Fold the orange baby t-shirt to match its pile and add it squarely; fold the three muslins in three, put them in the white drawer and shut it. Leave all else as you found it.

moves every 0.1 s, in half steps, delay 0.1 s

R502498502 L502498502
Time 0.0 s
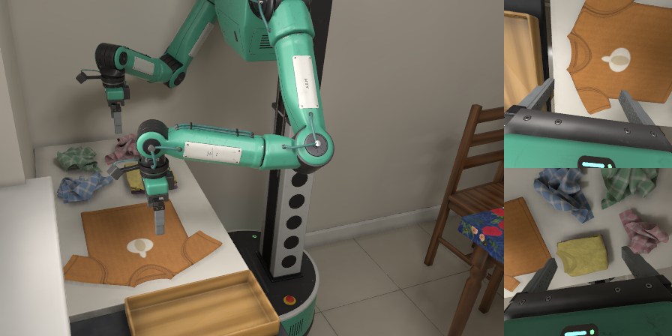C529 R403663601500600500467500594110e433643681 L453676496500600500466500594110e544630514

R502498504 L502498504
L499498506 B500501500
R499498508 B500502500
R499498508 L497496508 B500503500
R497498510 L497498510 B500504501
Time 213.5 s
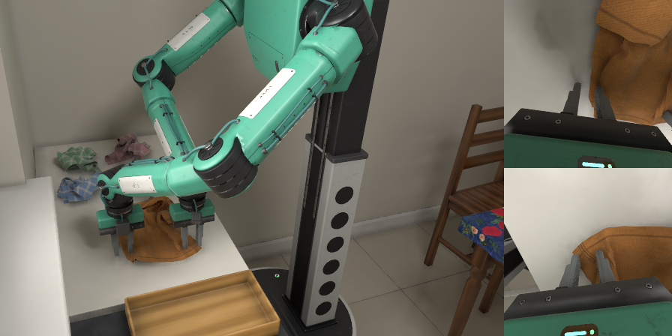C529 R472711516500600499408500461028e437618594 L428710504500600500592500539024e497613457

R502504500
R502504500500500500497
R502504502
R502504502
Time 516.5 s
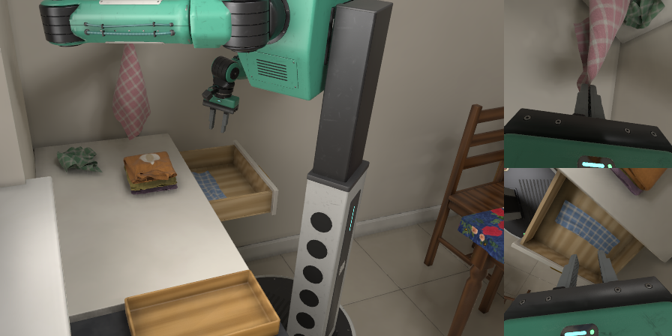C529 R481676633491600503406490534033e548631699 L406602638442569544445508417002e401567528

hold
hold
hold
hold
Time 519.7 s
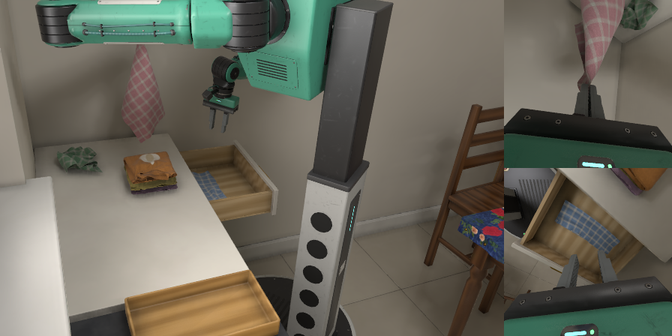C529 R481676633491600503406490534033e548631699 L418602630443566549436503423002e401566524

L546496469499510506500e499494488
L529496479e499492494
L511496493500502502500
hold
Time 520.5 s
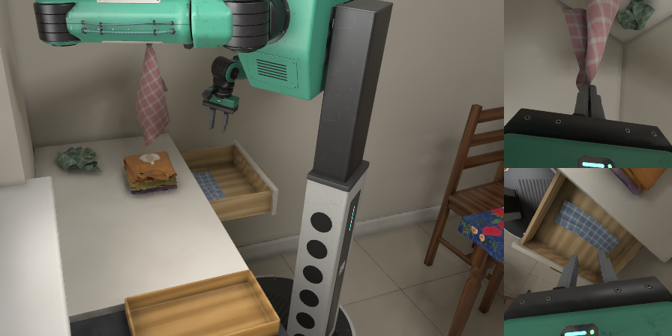C529 R481676633491600503406490534033e548631699 L425601625444564552432500427002e401565522

B500500504
B499501513
B498501526
B496502538
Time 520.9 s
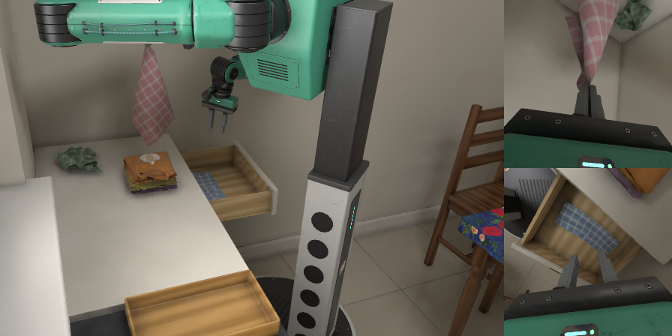C529 R479677631491600503406490531033e546631699 L424601622443564551434500425002e402565519

B496502549
L503498494 B495502558
B494502567
B493503573
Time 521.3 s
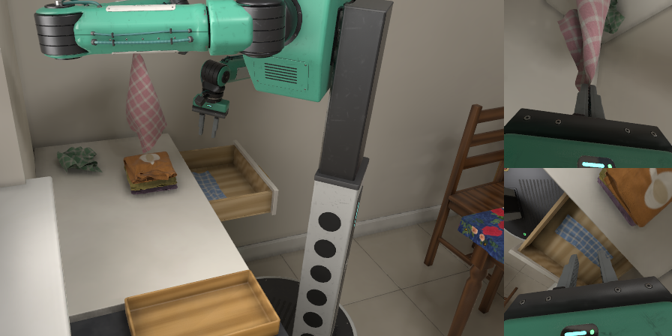C529 R472676619490600501402490517033e529631696 L419601601436564542446500416002e411565499

B493503577
B493503579
B493503580
B493503578
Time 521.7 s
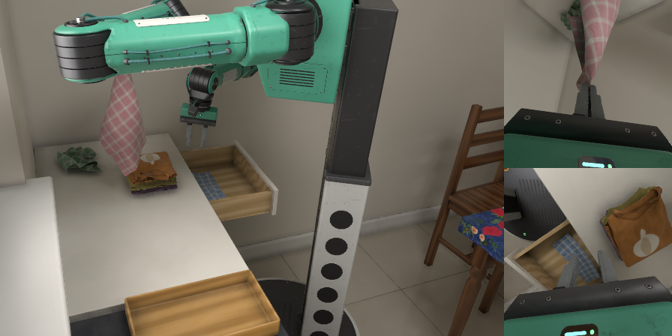C529 R465676598490600499401490494033e503631687 L417601569428564526466500406002e432565468

B493503575
B494502569
B495502563
B495502553
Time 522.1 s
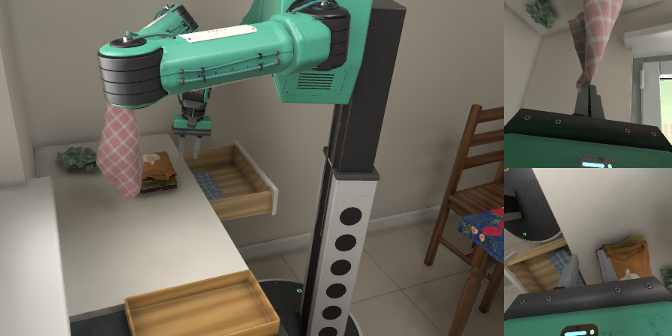C529 R462676578491600497404490473033e480631672 L421601539424564510487500401002e458565443

B496502542
B497501530
B499501519
hold
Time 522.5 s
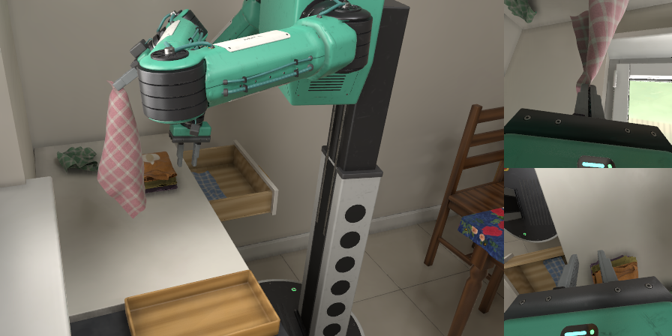C529 R463676567491600496408490463033e468631661 L427601524423564502498500400002e476565431

hold
hold
hold
hold
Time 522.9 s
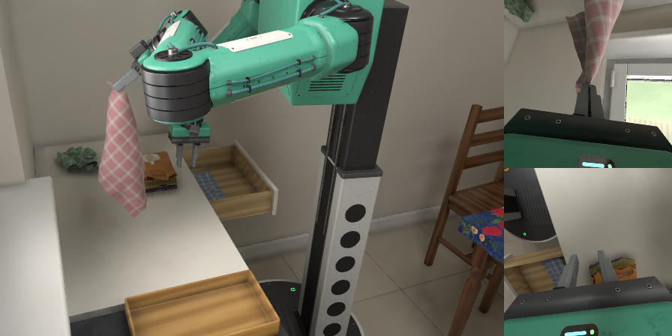C529 R462677566491600496408490462033e467631660 L426601523423564501499500400002e478565430

hold
hold
hold
hold
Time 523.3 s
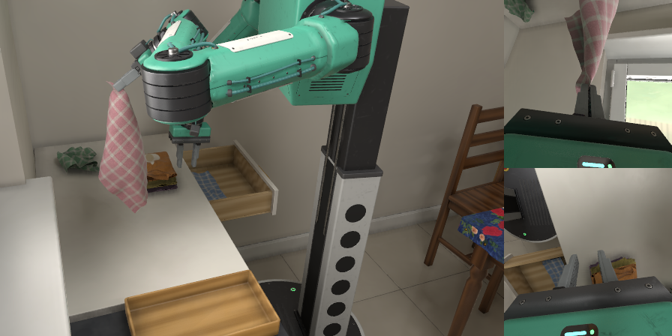C529 R462676566491600496408490462033e467631660 L427601523423564501499500400002e478565430

hold
hold
R488492501487504494500
R474486501475510489500
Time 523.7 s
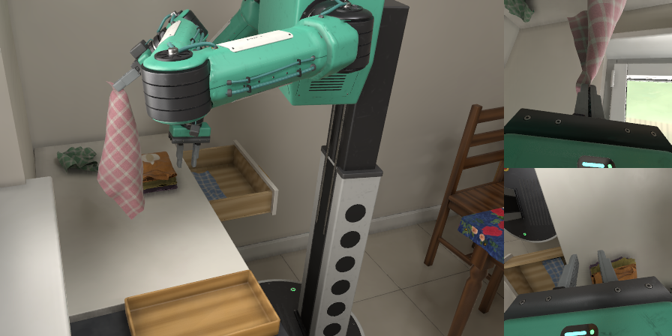C529 R462676566492600495408490462033e467631660 L427601523423564501499500400002e478565430

R466482502469512486500
R466480502467512486500
R466480500467512486500
R466480500467512486500
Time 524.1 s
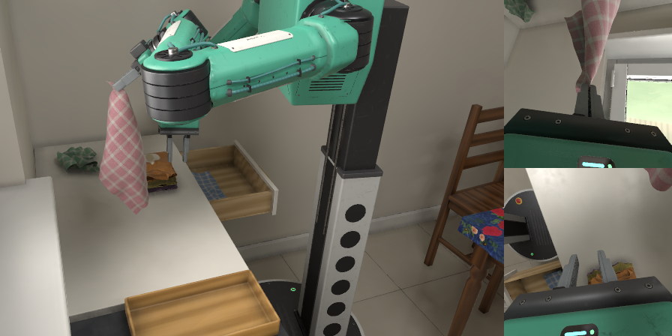C529 R455673567500596473404492472033e470626671 L427601523423564501499500400002e478565430

R464480500467512486500
R464480500469512486500
R464478500469514486500
R466478500467512486500
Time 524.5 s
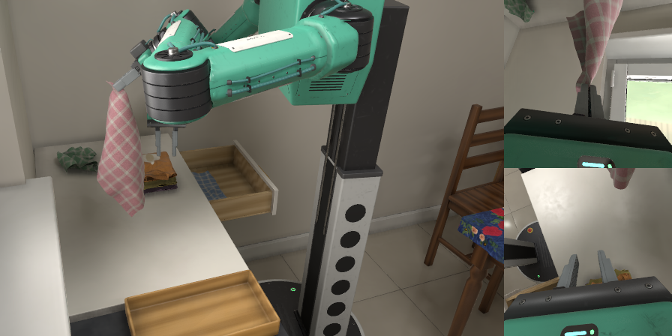C529 R447669566506587452402497482033e474621679 L427601523423564501499500400002e478565430

R468484496467508490500
R469488492466504494500
R471490489466502496500
R471490489466504496500
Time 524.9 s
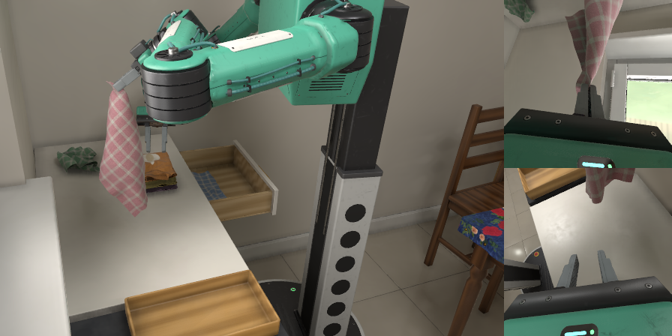C529 R439666566508573432401500488033e477619685 L427601523423564501499500400002e478565430

R471490489466504496500
R471488489464504496500
R471488491466502496500
R471488491466502498500
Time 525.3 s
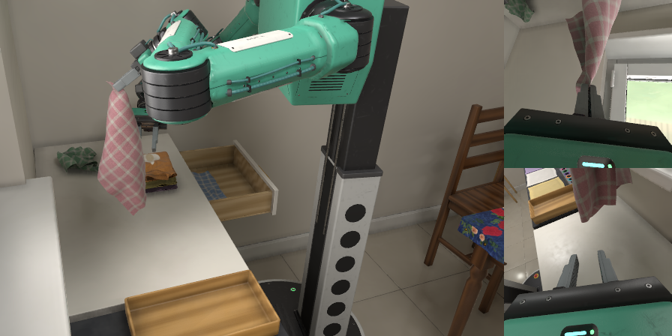C529 R433664564508553416400500490033e481621685 L427601523423564501499500400002e478565430

R471488491466502498500
R473490491468504496500
R485492494480502498500
R496496498
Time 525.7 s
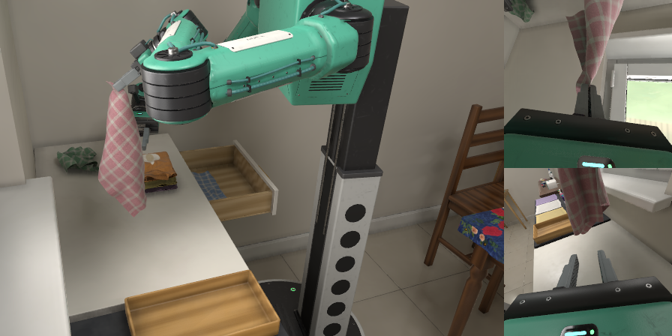C529 R426662562507532406400500492033e486629680 L427601523423564501499500400002e478565430

R502498500498500500500
hold
hold
hold
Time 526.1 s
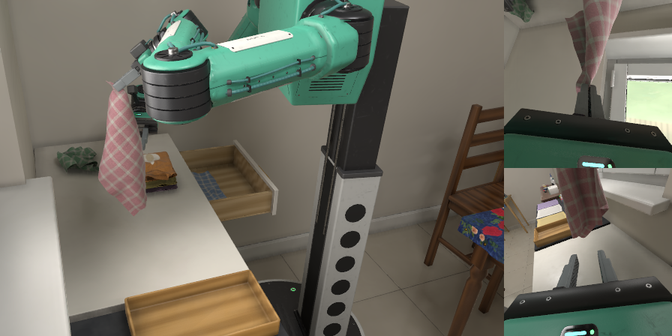C529 R426662562508531405400500492033e487631679 L427601523423564501499500400002e478565430

hold
R502496498
R502494496
R502496498
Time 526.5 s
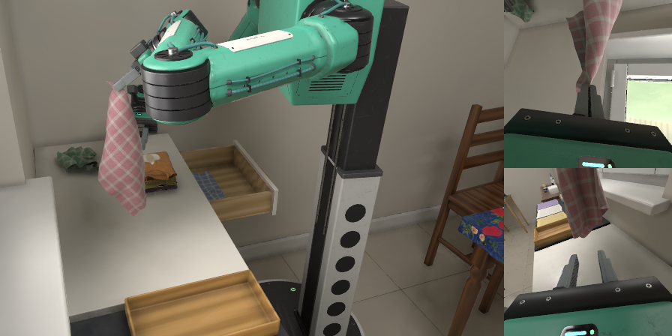C529 R426661562508531405400500492033e487631679 L427601523423564501499500400002e478565430

hold
hold
hold
hold
hold
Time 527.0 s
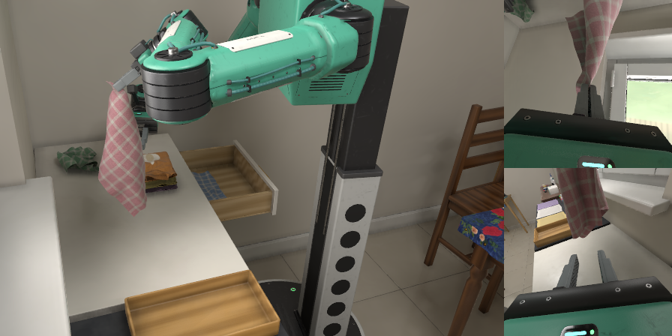C529 R426661562508531405400500492033e487631679 L427601523423564501499500400002e478565430

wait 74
R502498498 L504498498500502500500
R499498492498494500500 L504498500500508500500
R494500485496488500500 L506498501500516500500
R492500483496486500500 L506498499500520500500
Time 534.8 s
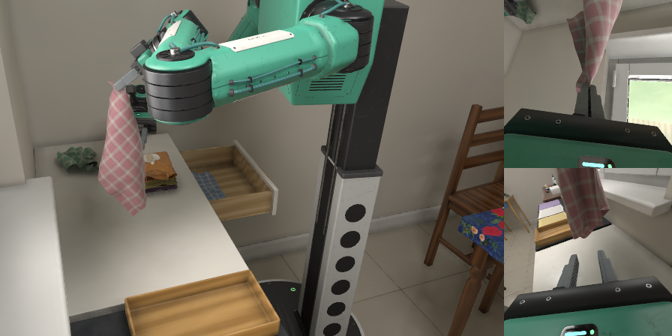C529 R425661561510530405401500489033e487631678 L427601523424564504495500400002e479565429

R490498483496486500500 L506498499502522500500
R492498483496486498500 L508498501502522500500
R492498483496486498500 L508500501500522500500
R492500483496486500500 L508500501500522500500
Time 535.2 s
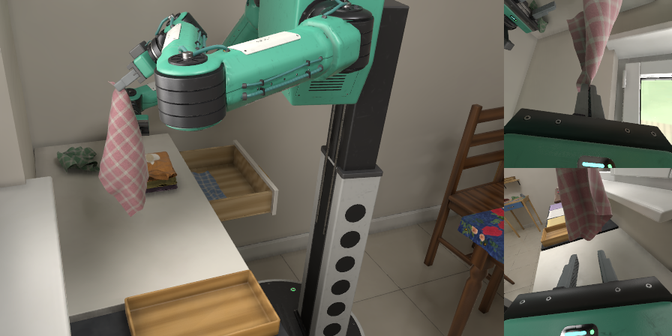C529 R423662558520527406402501479033e482633671 L428601523425564516479500402002e484564424

R492500485496486500500 L506498501500522500500
R492498485496484500500 L506498501502522500500
R492498485496484500500 L506498501502522500500
R492498485496486500500 L508498501500522500500
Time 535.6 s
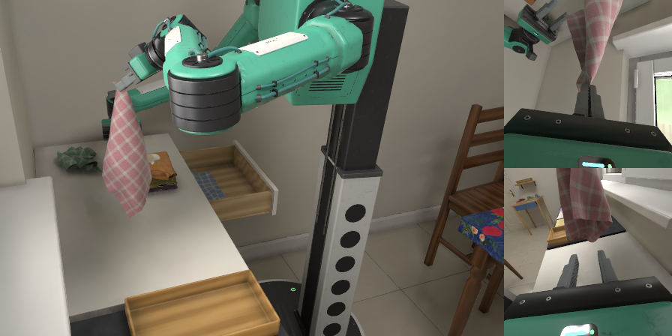C529 R421662554531523408405501468033e476635664 L428601523429564528464500407002e490563419

R492500485496486498500 L508498501500522500500
R492500485496486498500 L508498501500522500500
R492498485496486500500 L508498501500522500500
R492498485496486500500 L508498499500520500500
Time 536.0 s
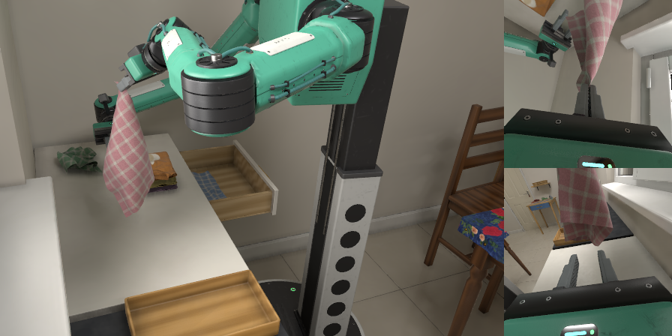C529 R418662551541520411409501459033e470635656 L429601523434565538450500414002e495562415

R492498485496486498500 L510498501502522500500
R491500487496486500500 L508498501502522500500
R491500487496486500500 L508498501500522500500
R491500487496484500500 L508498501500522500500
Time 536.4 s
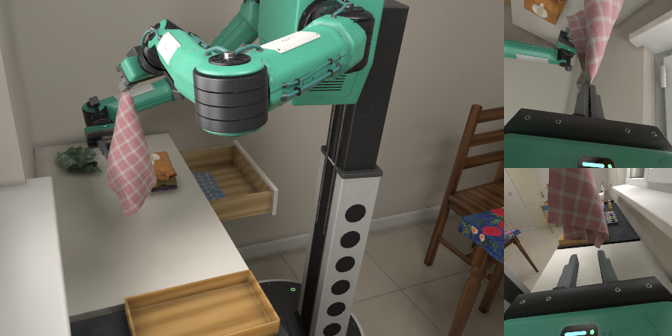C529 R416662548550517415414500449033e464634648 L431601523441564549437501422002e500560412

R491498487496486498500 L508500501500520500500
R497498492498492500500 L506498501500512500500
hold
hold
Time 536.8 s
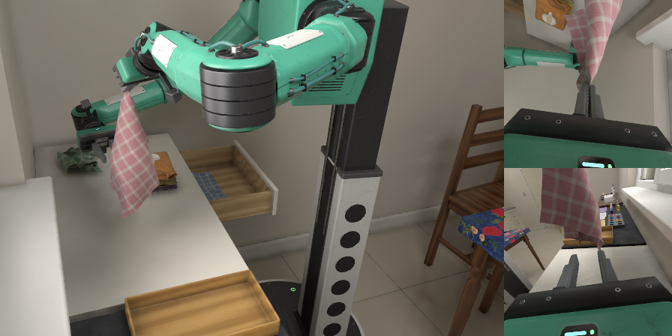C529 R414662546557515419418500443033e459633640 L431601523447564555429500430002e502557410

R502498502500500500500
hold
hold
hold
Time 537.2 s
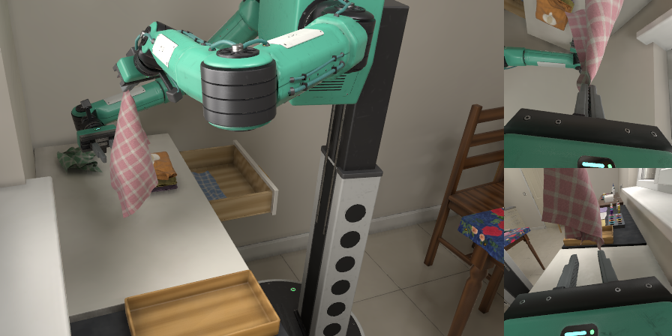C529 R414662546557515419418500443033e459633640 L432601523447564555429500430002e502557410

hold
R504498502 L504500504
R502498504
hold
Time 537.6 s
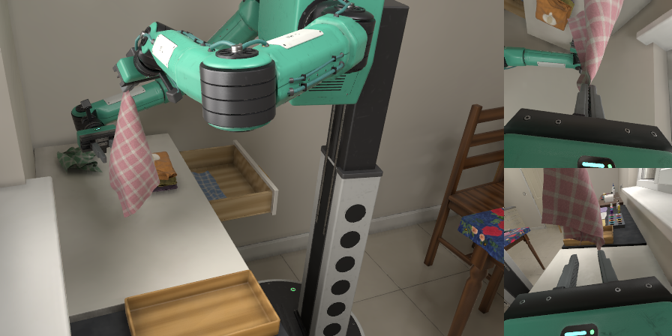C529 R415662546557515419418500443033e459633640 L432602523447564555429501430002e502557410

hold
hold
hold
hold
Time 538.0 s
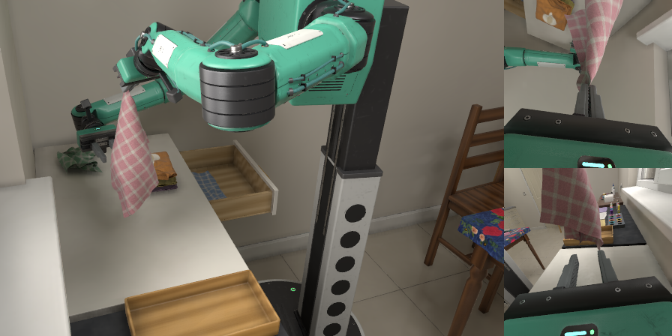C529 R414662546557515419418500443033e459633640 L432602523447564555429501430002e502557410

hold
hold
hold
hold
hold
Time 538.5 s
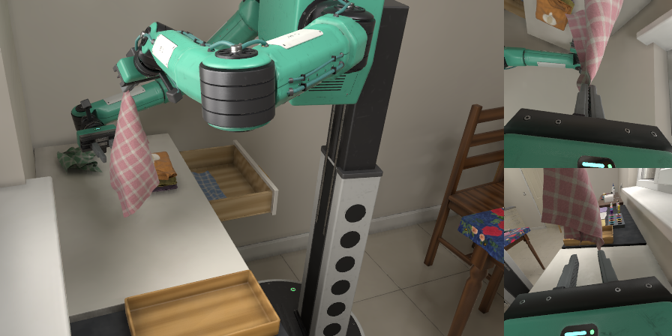C529 R414662546557515419418500443033e459633640 L432602523447564555429501430002e502557410

hold
hold
hold
hold
R519498494498504498500e507504507
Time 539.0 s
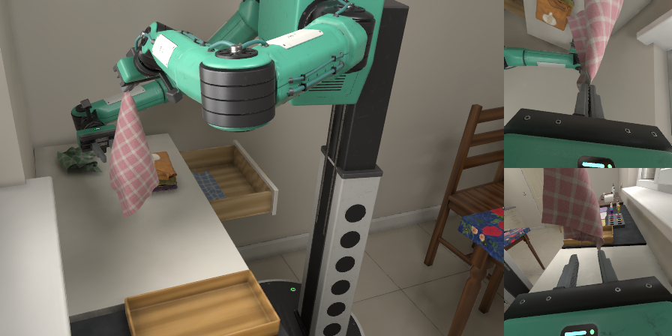C529 R414662546557515419418500443033e459633640 L432602523447564555429501430002e502557410

R534500486496508498500e520514514
R540502483494508497500 L504500502
R538500482494510497500
R536500482494510497500
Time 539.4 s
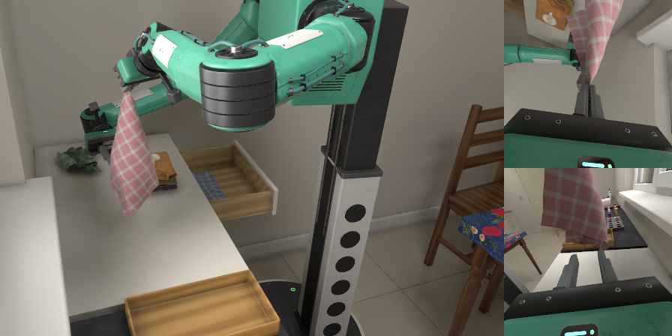C529 R420663543553511416415500447033e463635643 L432602524447564555429501430002e502557410

R536502484496508498500
R528500481
R521500478498502500500
R517500476
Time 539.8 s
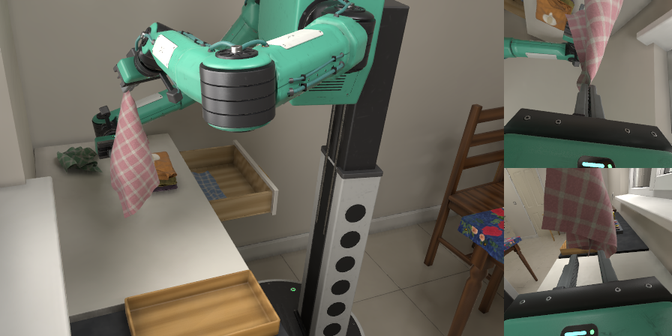C529 R427663539549509413413500451033e470639645 L432602524447564555429500430002e502557410

R517502476500500500497
R515500476500500500500
R515500476
R517500478
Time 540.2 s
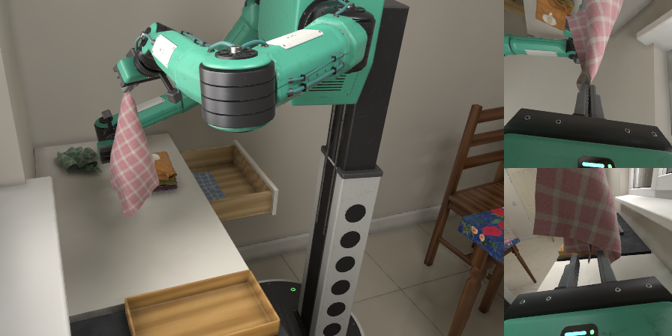C529 R429664533549508413413500451030e471641642 L432602523447564555429501430002e502557411

R516500480e497500490
R512500487
hold
R502498500
